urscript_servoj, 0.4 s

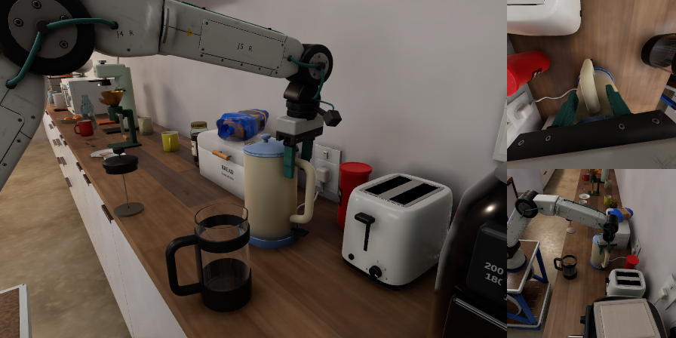R joints 7 30 73 4 79 -110, 903 -94 195, -2 6 -100, -98 -22 0, 52. Camera 439 -586 436, 54 77 -34, 81 -58 -2
servoj([0.1164, 0.5149, 1.2812, 0.0629, 1.3707, -1.9178])
rq_move(135)

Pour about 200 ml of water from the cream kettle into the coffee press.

servoj([0.1139, 0.5236, 1.3323, 0.0641, 1.3098, -1.9194])
